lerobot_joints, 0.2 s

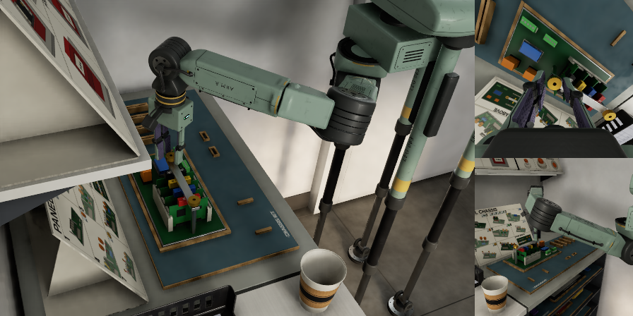R joints -54 111 83 100 68 93 -81, 718 9 135, 0 0 -100, -56 83 0, 31. Torso joints 557. Base. Camera 1024 915 932, -36 -68 -64, -91 41 8
{"j1.pos": -54.1, "j2.pos": 110.8, "j3.pos": 82.8, "j4.pos": 99.5, "j5.pos": 68.3, "j6.pos": 93.2, "j7.pos": -81.2, "grip.pos": 26, "t1.pos": 556.7, "forward.pos": 0.0, "left.pos": 0.0, "turn_left.pos": 0.0}

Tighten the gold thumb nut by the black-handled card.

{"j1.pos": -54.3, "j2.pos": 111.1, "j3.pos": 82.8, "j4.pos": 99.6, "j5.pos": 68.1, "j6.pos": 93.1, "j7.pos": -112.1, "grip.pos": 26, "t1.pos": 556.6, "forward.pos": 0.0, "left.pos": 0.1, "turn_left.pos": 0.0}
